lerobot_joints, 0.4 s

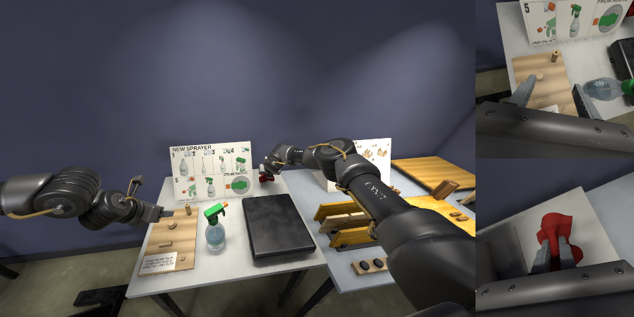R joints 86 23 -123 54 -37 -13 -37, 779 -345 898, 57 -16 -80, -27 -96 0, 16. L joints 99 40 -108 125 -52 -29 -42, 539 166 1026, 51 -30 -81, -50 -87 0, 66. Torso joints 797. Base. Camera 136 -20 1509, 79 -18 -58, -23 -97 0
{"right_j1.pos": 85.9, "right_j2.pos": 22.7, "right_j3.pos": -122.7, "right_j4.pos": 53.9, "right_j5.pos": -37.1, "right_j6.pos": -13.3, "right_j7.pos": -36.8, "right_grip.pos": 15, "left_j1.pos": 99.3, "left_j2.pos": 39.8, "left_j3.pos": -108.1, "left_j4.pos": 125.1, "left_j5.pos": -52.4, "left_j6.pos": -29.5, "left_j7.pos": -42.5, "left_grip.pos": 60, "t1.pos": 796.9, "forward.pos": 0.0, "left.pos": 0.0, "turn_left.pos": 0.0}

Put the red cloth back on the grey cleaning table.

{"right_j1.pos": 85.4, "right_j2.pos": 22.4, "right_j3.pos": -122.9, "right_j4.pos": 53.3, "right_j5.pos": -36.4, "right_j6.pos": -13.0, "right_j7.pos": -37.3, "right_grip.pos": 8, "left_j1.pos": 99.3, "left_j2.pos": 39.8, "left_j3.pos": -108.1, "left_j4.pos": 125.1, "left_j5.pos": -52.4, "left_j6.pos": -29.4, "left_j7.pos": -42.5, "left_grip.pos": 60, "t1.pos": 796.8, "forward.pos": 0.0, "left.pos": 0.0, "turn_left.pos": 0.0}
